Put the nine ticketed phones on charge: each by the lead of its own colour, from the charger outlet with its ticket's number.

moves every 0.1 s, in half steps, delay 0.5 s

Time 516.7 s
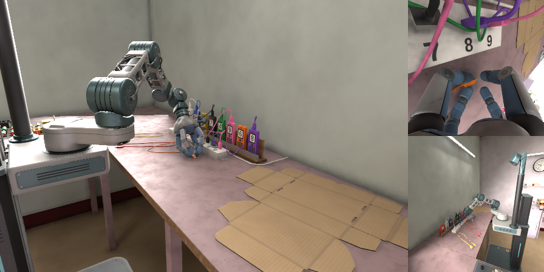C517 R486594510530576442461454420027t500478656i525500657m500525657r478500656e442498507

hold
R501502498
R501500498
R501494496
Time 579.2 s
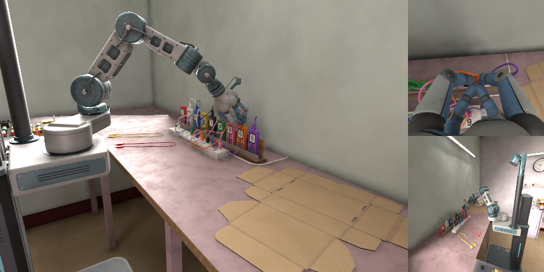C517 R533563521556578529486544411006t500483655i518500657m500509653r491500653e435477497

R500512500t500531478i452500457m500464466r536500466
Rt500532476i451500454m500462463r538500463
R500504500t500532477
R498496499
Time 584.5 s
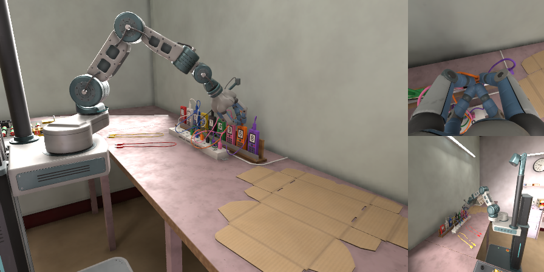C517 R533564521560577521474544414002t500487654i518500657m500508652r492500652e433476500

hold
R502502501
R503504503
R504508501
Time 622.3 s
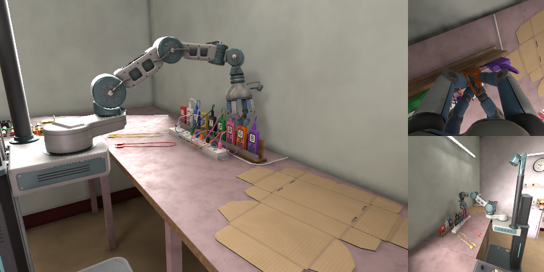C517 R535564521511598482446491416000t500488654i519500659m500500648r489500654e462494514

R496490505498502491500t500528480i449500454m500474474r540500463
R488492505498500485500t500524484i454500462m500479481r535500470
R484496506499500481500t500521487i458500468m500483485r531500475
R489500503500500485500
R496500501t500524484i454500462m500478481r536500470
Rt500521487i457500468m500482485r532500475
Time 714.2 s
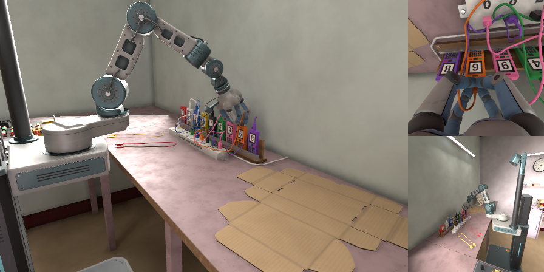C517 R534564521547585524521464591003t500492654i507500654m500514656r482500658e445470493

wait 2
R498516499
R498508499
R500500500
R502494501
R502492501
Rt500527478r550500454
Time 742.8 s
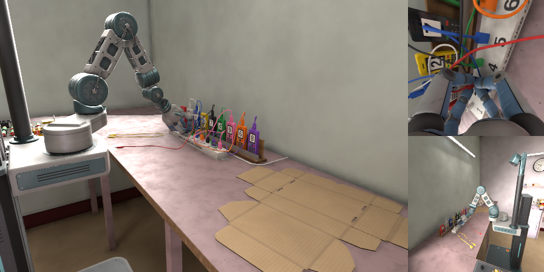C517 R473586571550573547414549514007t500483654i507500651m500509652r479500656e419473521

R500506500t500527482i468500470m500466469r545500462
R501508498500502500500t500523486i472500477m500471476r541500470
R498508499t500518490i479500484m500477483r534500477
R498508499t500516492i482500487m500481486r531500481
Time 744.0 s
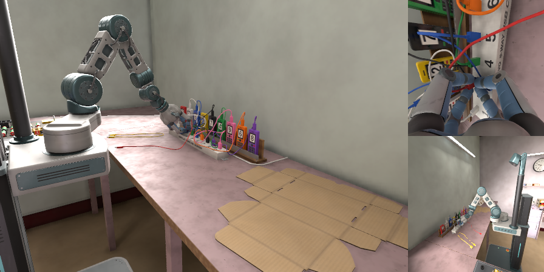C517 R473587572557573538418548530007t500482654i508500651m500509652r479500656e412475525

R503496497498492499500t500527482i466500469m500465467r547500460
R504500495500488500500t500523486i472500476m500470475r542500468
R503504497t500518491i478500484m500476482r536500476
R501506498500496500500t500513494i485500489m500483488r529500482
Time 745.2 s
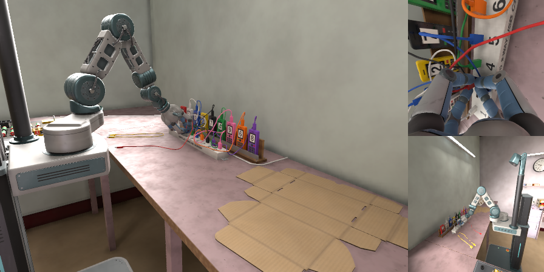C517 R474587571554573541416548524007t500483654i508500652m500509653r478500657e414474523

R498496501
R500482500
R500468500t500525483i467500469m500464466r549500458
R496460499t500521487i472500476m500469474r544500467
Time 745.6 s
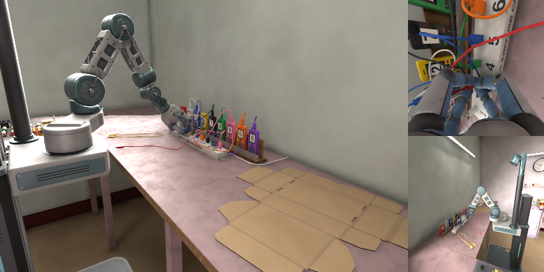C517 R474587571554573542416548525005t500484653i507500651m500509652r478500657e415474523

R489458501t500518490i476500481m500473479r540500472
R475460501
R458462502
R444472504
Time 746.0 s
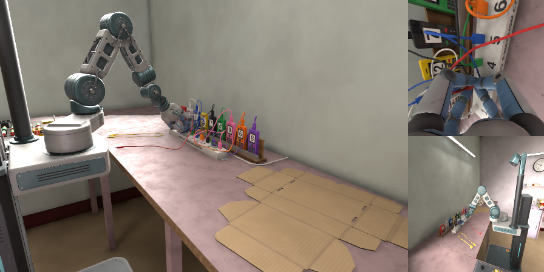C517 R473584571554574541416548524004t500486652i507500651m500509652r478500657e413473522

R438482506
R448490505
R464496502
R483500501
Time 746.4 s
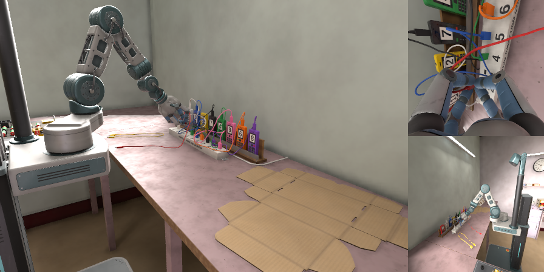C517 R469576571554574541416548524005t500485653i507500651m500509653r477500658e406468517

R496500501
hold
hold
R494500498496502505500
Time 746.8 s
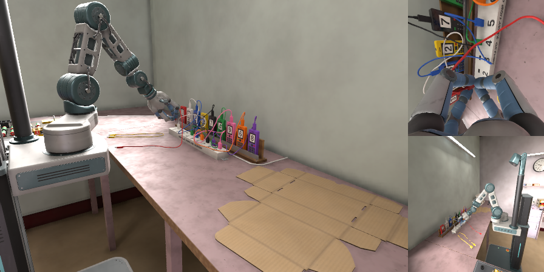C517 R458572572554574541416548524005t500485653i507500651m500509653r477500658e395466514

R485500493493504510500
R474498490489504516500e479498487
R464498487485506523500
R455500482479510527500
R455500482478510531500t500520488i473500478m500471476r543500469
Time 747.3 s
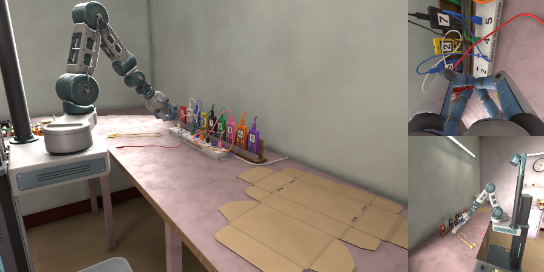C517 R456572572554574541416548524005t500485653i507500651m500509653r477500658e394466514

R455500482480510532500t500523485i469500473m500467471r547500463
R455500482480510532500t500526482i466500468m500463466r550500457
R455502482479510533500t500527480i464500465m500462463r551500454
R455502482481510534500t500527481
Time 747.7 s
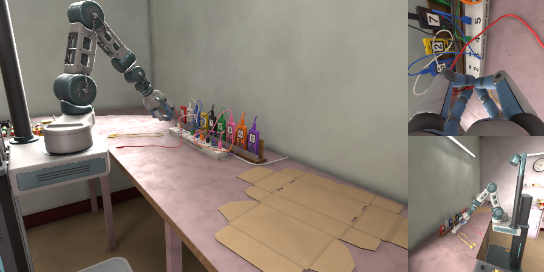C517 R451572570546582533412540524005t500485653i507500651m500509653r477500658e390465511

R457502483481510534500i465500466
R458502481481510534500
R458506481483510535500
R458510481483510535500
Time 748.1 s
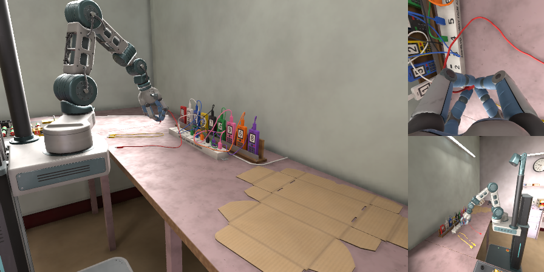C517 R441572566528594517406524526004t500486653i507500651m500509653r477500658e389465510

R460514482485510535500
R459518483485510535500
R460522482485510535500
R460524482487510536500
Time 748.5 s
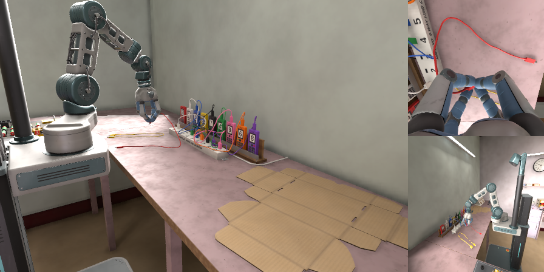C517 R431573562506600503405505531003t500487652i507500651m500509652r477500658e393465512

R462524482489510536500
R462524480489510536500
R460524480489510536500
R460526482489512536500
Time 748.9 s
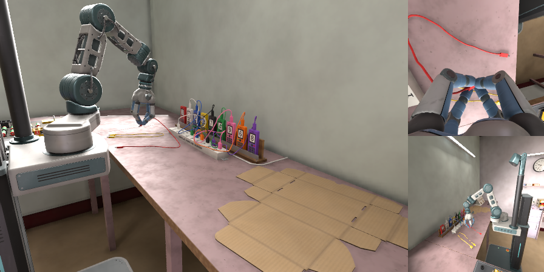C517 R421575557481598492409486538003t500487652i507500651m500509652r477500658e400467517

R462526482489512536500
R464526481491510537500
R470526483493508531500
R475524486495506524500
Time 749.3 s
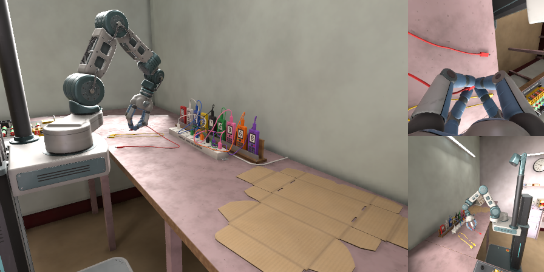C517 R412580553457589485418468546002t500487652i507500651m500509652r477500658e411472522

R483524493498504514500t500523484i467500469m500464466r550500458e522532509
R492524498t500519488i472500477m500469474r545500466
R498522499499502502500t500516491i476500481m500473479r541500471
R500518500
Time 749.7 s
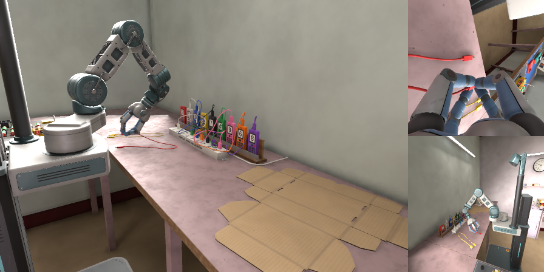C517 R403585549434573482432452555002t500487652i507500651m500509652r477500658e424481527

R502514501
R500510500
hold
Rt500519488i473500478m500471476r543500468
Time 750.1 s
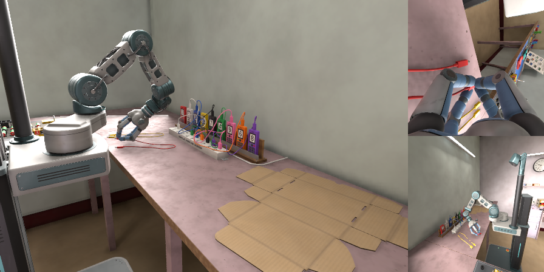C517 R399590548426565483440446558003t500487652i507500651m500509653r477500658e431488530

Rt500522486i469500474m500467471r547500463
Rt500525483i466500469m500463466r550500457
Rt500525482i465500467m500462464r551500455
Rt500517489i475500479m500473477r542500469
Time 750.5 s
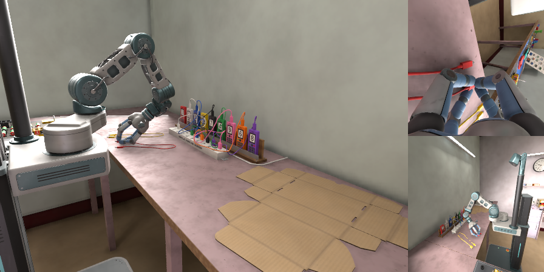C517 R399593548425564483440446559004t500486653i507500651m500509653r477500658e432490531

Rt500499500i500500498m500498496r517500490
Rt500485505i520500506m500518504r496500499
Rt500483505i522500506m500520505r493500499
Rt500485504m500517505r492500500
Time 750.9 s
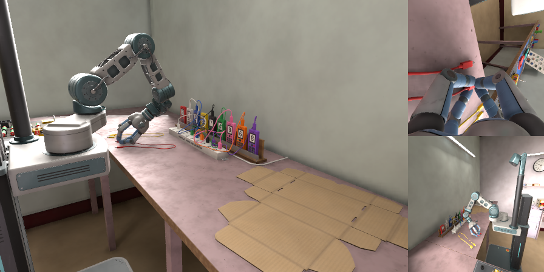C517 R399593548425564483440445559003t500487652i507500651m500509653r477500658e432490531

Rt500489503r492500502
Rt500490503r492500502
Rt500490503
Rt500490503r493500502
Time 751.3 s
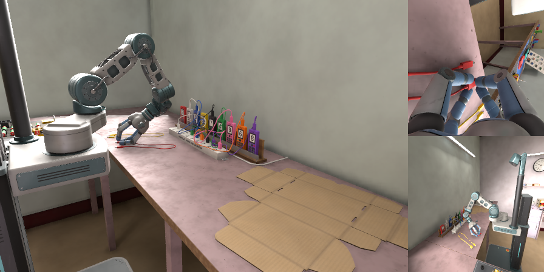C517 R399593548425564483440446559019t500478655i515500653m500516654r477500657e432490531

Rt500490503r492500502
Rt500490503
Rt500489503
Rr492500503
Rt500489504r492500503
Rt500497503i496500501m500496500r499500503
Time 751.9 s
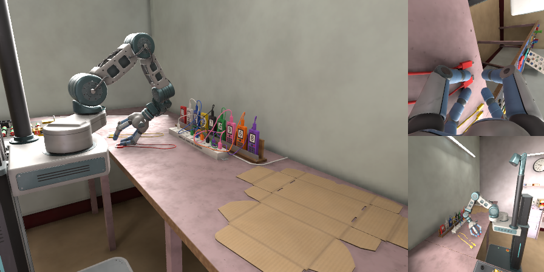C517 R399592548425564483440446559038t500472656i529500657m500529658r472500656e432490531

R500510500t500501501r502500501
R498514499t500506498i489500496m500488496r510500497
R496514499t500520489i469500482m500468482r530500483
R496508501t500522488i464500477m500464477r534500479
R498496501502500494500t500514494i481500489m500480489r522500488
R496484501503500489500t500507498i498500500m500498500r513500494
R494470505504500480500t500504499i502500502m500502502r505500498
R493458510506500475500t500498501i508500504m500507504r499500500
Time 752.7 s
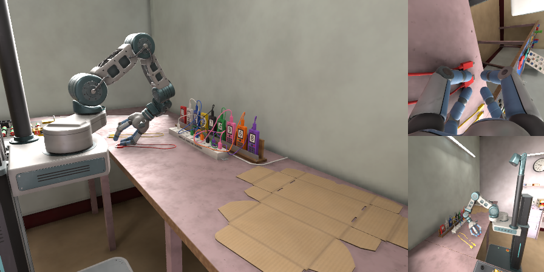C517 R399593547425564483440446559029t500476656i525500657m500525657r476500656e432490531

R488458528507500469500t500496502i510500504m500509504r497500501
R482466540508500467500i509500504m500508504r496500501
R483478543506498473500i505500503m500506503r498500502
R488488532503500482500t500496502i507500503m500508503r494500503
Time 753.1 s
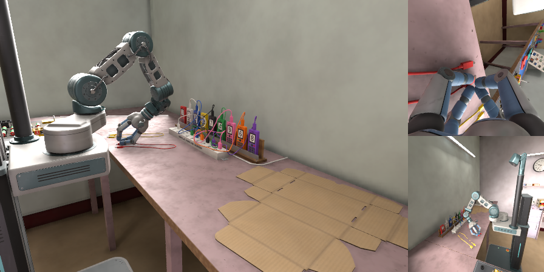C517 R399593548428568484438448558009t500481654i510500650m500509650r483500654e429487530

R497496518500500492500i505500502
hold
hold
R500500500
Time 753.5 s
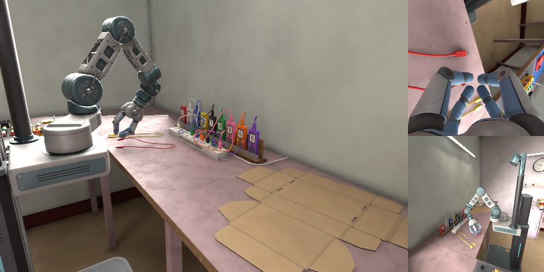C517 R397585553444582488428459556020t500478656i519500654m500517654r481500655e412475525

hold
R502502499501496504500
R507506496500492508500
R512510493495486515500
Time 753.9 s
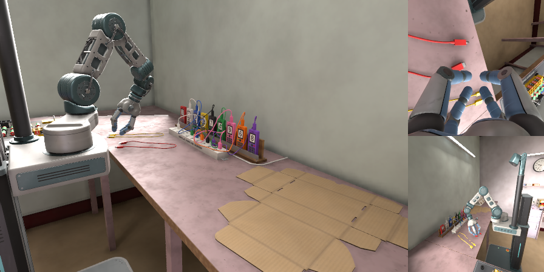C517 R395584557451587489425465556030t500475657i525500657m500524657r476500657e406473525

R516514490494480521500
R519516491491476524500
R519516491490476526500
R517518493490478526500
R515520492489480522500
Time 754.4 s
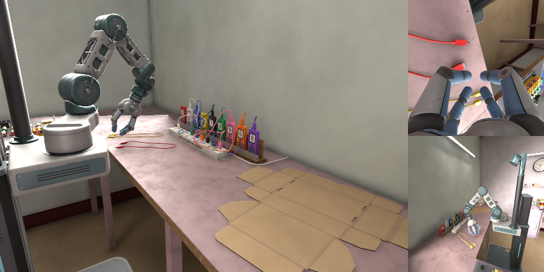C517 R396584557449585487424463553031t500475657i525500657m500525657r475500658e408474526

R511520493492486514500
R506520495495492509500
R502518499
R502518501
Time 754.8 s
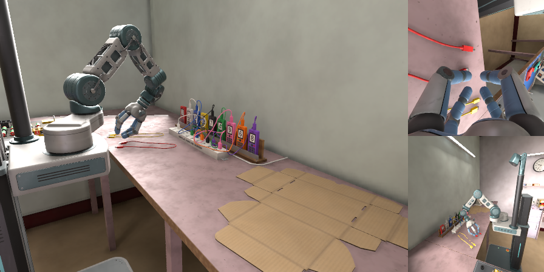C517 R399587555439574473423453544031t500475657i525500657m500525657r475500658e420484534

R500514500500500500500
R500508500
hold
Rr497500501
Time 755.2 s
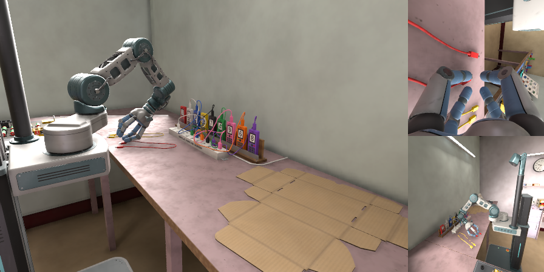C517 R401591553434565462425446538031t500475657i525500657m500525657r475500658e429495540

Rt500497501
Rr496500501
Ri496500500m500496500r497500501
Rt500498501r498500501
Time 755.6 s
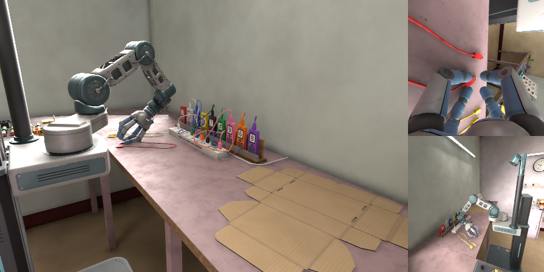C517 R402593553434564461425446538029t500476657i525500657m500525657r477500657e430497541

Ri496500500m500496500
Ri496500500m500495500
Rt500499500i498500499m500498499r501500500
Rt500501500i497500498m500497498r503500499
Rt500502500i497500498m500498498
Ri498500499m500498499
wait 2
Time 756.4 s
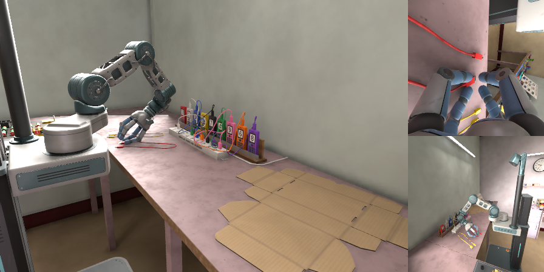C517 R402593553434564461425446538024t500477657i520500657m500520657r477500657e430497541

R498498499
R498492499
R499484496500502500500
R501478490500506500500i499500500r503500499
R503482476500514500500
R501490461500522500500
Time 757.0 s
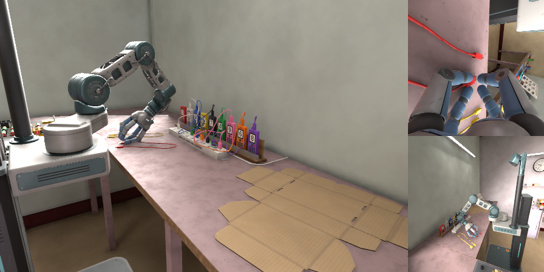C517 R402593553434564461425446538020t500478656i518500655m500517655r478500656e430497541

R503496449500528500500t500502499m500499500e507464450
R504500445500532500500e508472446
R502504452500528500500e512478453
R503508463500520500500
